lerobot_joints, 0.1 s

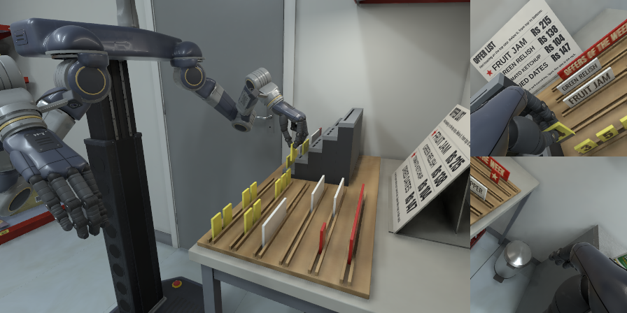R joints 105 45 -52 121 65 -101 -10, 320 -422 176, 0 0 -100, 100 0 0, 96, tips 15 -12 123, 21 106 124, 4 106 125, -13 107 122, -28 104 102. L joints 55 53 -70 118 32 -91 39, 486 199 157, 8 0 -100, -100 1 -8, 1, tips 14 -39 125, 24 -55 126, 6 -56 125, -10 -43 56, -22 -42 51. Torso joints 616. Base. Camera 729 -638 378, -46 84 -29, 88 47 -3
{"right_j1.pos": 104.8, "right_j2.pos": 44.8, "right_j3.pos": -52.3, "right_j4.pos": 121.2, "right_j5.pos": 64.9, "right_j6.pos": -101.3, "right_j7.pos": -10.4, "right_grip.pos": 100, "right_thumb_x.pos": 15.0, "right_thumb_y.pos": -12.0, "right_thumb_z.pos": 123.1, "right_index_x.pos": 21.1, "right_index_y.pos": 105.7, "right_index_z.pos": 124.2, "right_middle_x.pos": 4.0, "right_middle_y.pos": 106.3, "right_middle_z.pos": 125.3, "right_ring_x.pos": -12.5, "right_ring_y.pos": 106.7, "right_ring_z.pos": 121.6, "right_little_x.pos": -28.1, "right_little_y.pos": 104.4, "right_little_z.pos": 102.2, "left_j1.pos": 54.9, "left_j2.pos": 52.9, "left_j3.pos": -69.9, "left_j4.pos": 117.8, "left_j5.pos": 32.4, "left_j6.pos": -90.5, "left_j7.pos": 39.0, "left_grip.pos": 1, "left_thumb_x.pos": 14.5, "left_thumb_y.pos": -39.3, "left_thumb_z.pos": 124.9, "left_index_x.pos": 23.6, "left_index_y.pos": -55.1, "left_index_z.pos": 126.1, "left_middle_x.pos": 6.0, "left_middle_y.pos": -55.9, "left_middle_z.pos": 125.3, "left_ring_x.pos": -9.7, "left_ring_y.pos": -42.8, "left_ring_z.pos": 55.7, "left_little_x.pos": -22.1, "left_little_y.pos": -41.8, "left_little_z.pos": 51.1, "t1.pos": 616.2, "forward.pos": 0.0, "left.pos": 0.0, "turn_left.pos": 0.0}

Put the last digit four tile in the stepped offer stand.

{"right_j1.pos": 104.8, "right_j2.pos": 44.8, "right_j3.pos": -52.4, "right_j4.pos": 121.2, "right_j5.pos": 64.9, "right_j6.pos": -101.2, "right_j7.pos": -10.4, "right_grip.pos": 100, "right_thumb_x.pos": 14.9, "right_thumb_y.pos": -12.0, "right_thumb_z.pos": 123.1, "right_index_x.pos": 21.1, "right_index_y.pos": 105.6, "right_index_z.pos": 124.3, "right_middle_x.pos": 3.9, "right_middle_y.pos": 106.3, "right_middle_z.pos": 125.3, "right_ring_x.pos": -12.6, "right_ring_y.pos": 106.7, "right_ring_z.pos": 121.6, "right_little_x.pos": -28.2, "right_little_y.pos": 104.3, "right_little_z.pos": 102.2, "left_j1.pos": 63.9, "left_j2.pos": 52.7, "left_j3.pos": -68.4, "left_j4.pos": 116.2, "left_j5.pos": 37.6, "left_j6.pos": -86.8, "left_j7.pos": 30.4, "left_grip.pos": 0, "left_thumb_x.pos": 16.7, "left_thumb_y.pos": -53.1, "left_thumb_z.pos": 120.5, "left_index_x.pos": 22.0, "left_index_y.pos": -47.3, "left_index_z.pos": 123.4, "left_middle_x.pos": 5.6, "left_middle_y.pos": -50.0, "left_middle_z.pos": 122.7, "left_ring_x.pos": -9.8, "left_ring_y.pos": -43.1, "left_ring_z.pos": 55.6, "left_little_x.pos": -21.5, "left_little_y.pos": -41.0, "left_little_z.pos": 50.9, "t1.pos": 616.1, "forward.pos": 0.0, "left.pos": 0.0, "turn_left.pos": 0.0}
